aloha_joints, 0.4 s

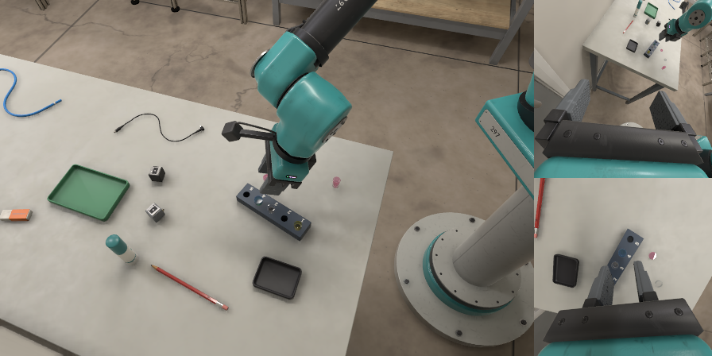R joints -11 49 76 138 -44 44, 748 -74 955, 38 -9 -92, -17 -99 2, 34. L joints 12 -10 128 58 23 94, 428 322 1135, 77 -37 -52, -36 -92 13, 94. Camera 808 281 1521, -8 -53 -84, -97 23 -5
[0.212, -0.168, 2.238, 1.017, 0.398, 1.633, 1.00, -0.195, 0.853, 1.324, 2.415, -0.770, 0.776, 0.36]

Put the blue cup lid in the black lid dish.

[0.213, -0.167, 2.237, 1.018, 0.399, 1.632, 1.00, -0.186, 0.866, 1.307, 2.462, -0.766, 0.741, 0.36]
